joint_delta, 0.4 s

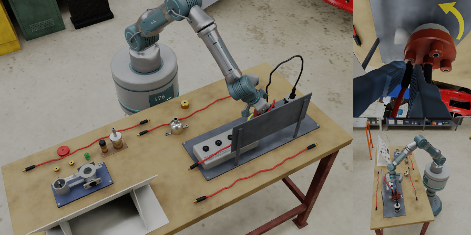R joints -9 42 93 55 48 -111, 642 247 131, 8 63 -77, -99 16 3, 12. Torso joints 195. Base. Camera 1316 -594 1212, -59 34 -73, 55 83 -6

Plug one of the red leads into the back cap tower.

R499504499500497499488 B500500500
